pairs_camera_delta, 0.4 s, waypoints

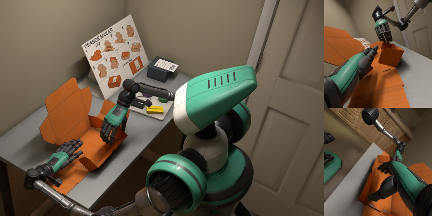R -193 116 1804, -14 75 64, -50 51 -70, 87, tips 15 -4 125, 21 98 125, 4 98 125, -12 99 122, -28 99 105. L -362 240 1749, 38 36 85, -31 92 -25, 29, tips 56 -104 74, 27 -143 97, 4 -153 102, -18 -145 98, -41 -124 84. Base. Camera 2158, 12 -76 -64

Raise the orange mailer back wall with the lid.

R: position x=+62 y=+60 z=+4 rotation rx=-0.4 ry=+0.3 rz=-0.6 grip=+1 thumb thumb_x=+0 thumb_y=+0 thumb_z=+0 index index_x=+0 index_y=+0 index_z=-1 middle middle_x=+0 middle_y=+0 middle_z=+0 ring ring_x=+0 ring_y=+0 ring_z=+0 little little_x=+0 little_y=+0 little_z=+0 | L: position x=+0 y=+10 z=+7 rotation rx=-3.0 ry=+1.1 rz=-2.1 grip=+1 thumb thumb_x=+0 thumb_y=+0 thumb_z=+0 index index_x=+0 index_y=+0 index_z=+0 middle middle_x=+0 middle_y=+0 middle_z=+0 ring ring_x=+0 ring_y=+1 ring_z=+1 little little_x=-4 little_y=+14 little_z=+12 | base forward=+0 left=+0 turn_left=+0.0
